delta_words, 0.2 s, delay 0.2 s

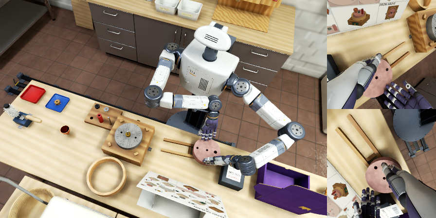R 294 1119 482, 3 35 -94, -1 94 35, 29, tips 55 104 74, 27 144 97, 4 153 102, -17 145 98, -40 123 85. L 321 1124 451, -22 31 93, 45 -81 38, 29, tips 56 -104 74, 26 -142 99, 4 -154 102, -18 -144 98, -39 -120 88. Base. Camera 2134, 3 85 52, 100 -4 0

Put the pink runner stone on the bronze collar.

R right 2 away 45 tipnear 4 close 1t500500500i500499501m500500500r500499501l500500500 L right 4 down 16 near 24 tipaway 2 open 1t501501501i500498497m500501500r500500500l499498497 B500500500
